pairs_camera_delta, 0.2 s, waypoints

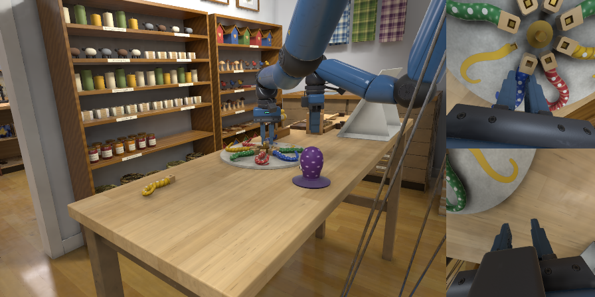R 329 -74 1047, 5 97 25, 15 -26 95, 34. L 162 -28 1063, 5 97 25, -99 2 13, 19. Base. Camera 285, -5 -97 -25

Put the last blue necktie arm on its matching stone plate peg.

R: position x=+0 y=+0 z=+0 | L: position x=+0 y=+2 z=+1 grip=-19 | base forward=+0 left=+0 turn_left=+0.0
